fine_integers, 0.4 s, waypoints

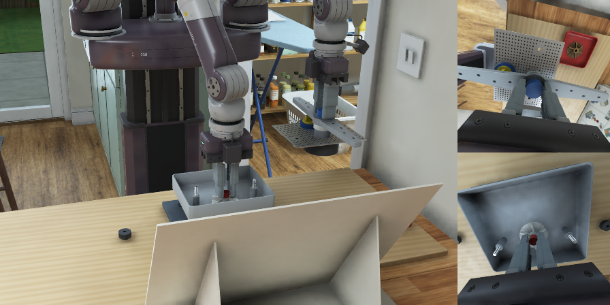R 496 4 973, 0 0 -100, -1 100 0, 16. L 421 250 1097, 1 1 -100, 100 2 1, 31. Base. Camera 1502 -314 1519, -87 28 -40, 30 95 2
49629,388,97313,-183,31380,-16,1554,42107,25002,109674,22028,22374,176,3088,0,0,0

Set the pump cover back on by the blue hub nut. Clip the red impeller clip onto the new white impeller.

49525,334,95836,-182,31423,-9,0,42214,25001,109764,22042,22387,140,0,10,-3,1
